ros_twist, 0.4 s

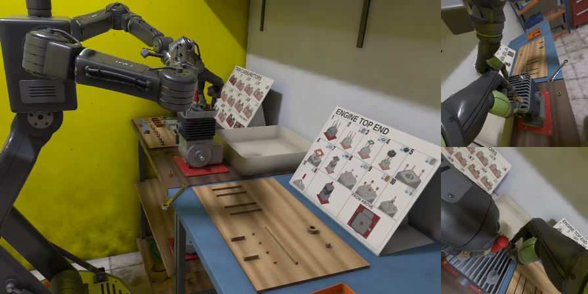R 524 -32 240, 6 6 -100, 98 19 7, 5, tips 14 32 124, 16 60 126, 6 45 63, -10 42 56, -22 42 50. L 453 40 238, 3 -18 -98, -45 88 -17, 4, tips 15 -34 123, 15 -62 126, 7 -45 63, -10 -42 56, -22 -42 51. Base. Camera 102 -1226 559, 34 87 -35, 94 -35 4

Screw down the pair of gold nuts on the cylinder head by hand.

right_twist: {linear: {x: 0.000, y: -0.003, z: 0.000}, angular: {x: -0.01, y: 0.00, z: 0.75}}
right_gripper: {position: 0.009}
right_thumb: {thumb_x: 0.000, thumb_y: 0.000, thumb_z: 0.000}
right_index: {index_x: -0.001, index_y: 0.003, index_z: 0.000}
right_middle: {middle_x: 0.000, middle_y: 0.003, middle_z: 0.011}
right_ring: {ring_x: 0.001, ring_y: -0.004, ring_z: 0.010}
right_little: {little_x: -0.001, little_y: -0.001, little_z: 0.008}
left_twist: {linear: {x: -0.004, y: -0.003, z: -0.001}, angular: {x: 0.07, y: 0.06, z: 0.74}}
left_gripper: {position: 0.008}
left_thumb: {thumb_x: 0.000, thumb_y: 0.000, thumb_z: 0.000}
left_index: {index_x: 0.001, index_y: -0.003, index_z: -0.002}
left_middle: {middle_x: 0.000, middle_y: 0.000, middle_z: 0.000}
left_ring: {ring_x: 0.000, ring_y: 0.000, ring_z: 0.000}
left_little: {little_x: 0.000, little_y: 0.000, little_z: 0.000}
cmd_vel: {linear: {x: 0.000, y: 0.000}, angular: {z: 0.000}}
